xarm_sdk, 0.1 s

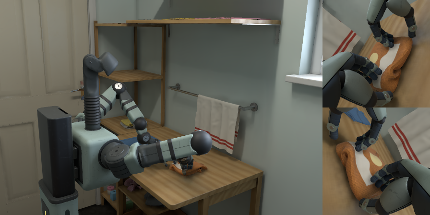R 502 -77 31, 21 13 -97, 78 57 25, 34, tips 13 16 104, 18 62 105, 3 63 105, -10 63 102. L 481 20 36, 23 -10 -97, -89 39 -25, 33, tips 12 -16 104, 18 -62 105, 3 -62 105, -10 -63 102. Base. Camera -437 -1176 726, 56 79 -25, 82 -58 1
right.set_servo_cartesian([502.1, -77.0, 31.2, 165.7, 0.8, 125.8])
right.set_gripper_position(360)
right.move_thumb(12.5, 15.8, 104.4)
right.move_index(17.6, 62.3, 105.1)
right.move_middle(3.2, 62.8, 105.4)
right.move_ring(-10.4, 63.1, 102.3)
left.set_servo_cartesian([480.5, 20.0, 36.1, -165.4, 0.3, -113.7])
left.set_gripper_position(352)
left.move_thumb(12.1, -16.4, 104.3)
left.move_index(17.7, -62.5, 105.2)
left.move_middle(3.0, -62.4, 105.2)
left.move_ring(-10.0, -63.2, 102.1)
base.move(0.0, 0.0, 0.0)

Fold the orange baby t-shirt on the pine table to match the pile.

right.set_servo_cartesian([502.0, -77.2, 25.4, 165.8, 0.8, 125.8])
right.set_gripper_position(361)
right.move_thumb(12.2, 16.0, 104.4)
right.move_index(17.5, 63.1, 105.0)
left.set_servo_cartesian([480.5, 19.9, 30.4, -165.3, 0.3, -113.6])
left.set_gripper_position(354)
left.move_thumb(12.3, -16.6, 104.3)
left.move_ring(-10.5, -62.7, 102.1)
